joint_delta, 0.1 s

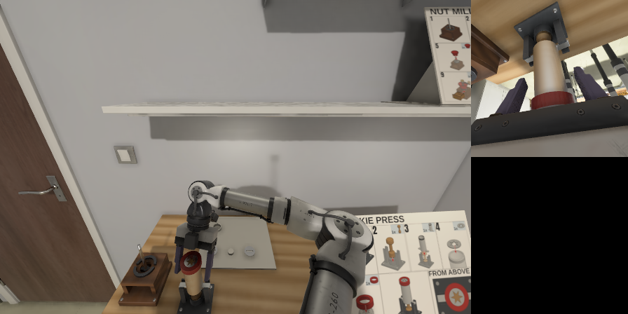R joints 41 98 -83 116 -51 95 87, 543 151 135, -48 7 -87, -14 -99 1, 80. Torso joints 624. Base. Camera 263 7 603, 92 7 -38, 8 -100 0

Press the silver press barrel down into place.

R513544534547460475530500
